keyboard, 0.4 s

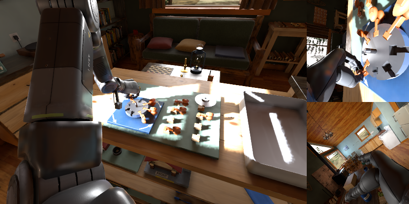R 493 -67 -124, 73 9 68, 68 -23 -70, 96, tips 15 -12 123, 21 106 124, 4 106 125, -13 107 122, -28 104 102. L -136 473 622, -19 85 50, -92 2 -39, 8, tips 15 -34 124, 23 -57 125, 7 -57 125, -10 -43 56, -22 -41 51. Base. Head 49 38. Camera 533, -3 64 77, 100 4 0

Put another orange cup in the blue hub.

L> f1 z3 thumb -1 17 5 index 2 -11 3 middle 1 -10 4
